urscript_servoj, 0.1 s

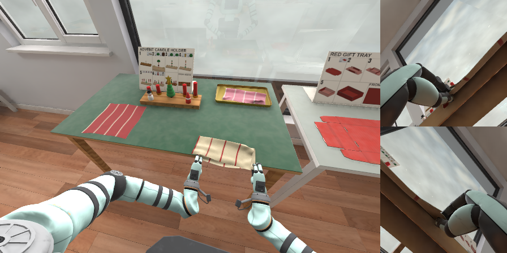R joints 19 30 -53 86 -75 -67 143, 511 -151 0, 91 5 -42, 42 2 91, 0, tips 14 38 102, 14 47 104, 3 48 104. L joints 44 27 -91 84 -26 -113 157, 496 91 -1, 91 5 -42, -42 -2 -91, 0, tips 13 -36 105, 18 -41 105, 4 -40 104. Torso joints 223. Base. Head 15 38. Camera 152 23 588, 66 20 -72, 26 -97 -4
servoj([0.3285, 0.5247, -0.9277, 1.5085, -1.3173, -1.1696, 2.5017]) # right
rq_move(255) # right
set_thumb([0.014, 0.038, 0.102]) # right
set_index([0.014, 0.047, 0.104]) # right
set_middle([0.003, 0.048, 0.104]) # right
servoj([0.7715, 0.4709, -1.5849, 1.4627, -0.4575, -1.9721, 2.7472]) # left
rq_move(255) # left
set_thumb([0.013, -0.036, 0.105]) # left
set_index([0.018, -0.041, 0.105]) # left
set_middle([0.004, -0.040, 0.104]) # left
set_torso([0.223])
set_base([0.000, 0.000, 0.0000])
set_head([0.2629, 0.6619])

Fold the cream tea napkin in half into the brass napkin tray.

servoj([0.3287, 0.5244, -0.9280, 1.5041, -1.3147, -1.1670, 2.5017]) # right
set_thumb([0.016, 0.055, 0.093]) # right
set_index([0.017, 0.031, 0.097]) # right
set_middle([0.004, 0.040, 0.101]) # right
servoj([0.7735, 0.4698, -1.5850, 1.4602, -0.4562, -1.9695, 2.7468]) # left
set_thumb([0.016, -0.064, 0.090]) # left
set_index([0.015, -0.022, 0.095]) # left
set_middle([0.004, -0.033, 0.100]) # left
set_base([0.000, 0.000, -0.0001])
set_head([0.2650, 0.6620])
